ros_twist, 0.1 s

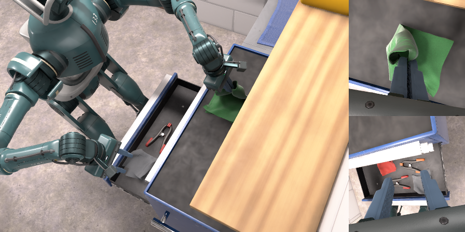R 470 -311 497, 27 33 -90, 2 -94 -34, 40. L 632 75 489, 27 21 -94, 0 -98 -22, 3. Base. Camera 886 -516 1417, -34 38 -86, 86 49 -12

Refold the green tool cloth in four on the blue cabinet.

right_twist: {linear: {x: 0.000, y: 0.000, z: 0.000}, angular: {x: 0.00, y: 0.00, z: 0.00}}
right_gripper: {position: 0.040}
left_twist: {linear: {x: 0.000, y: -0.064, z: -0.056}, angular: {x: 0.14, y: -0.03, z: 0.01}}
left_gripper: {position: 0.005}
cmd_vel: {linear: {x: 0.000, y: 0.000}, angular: {z: 0.00}}
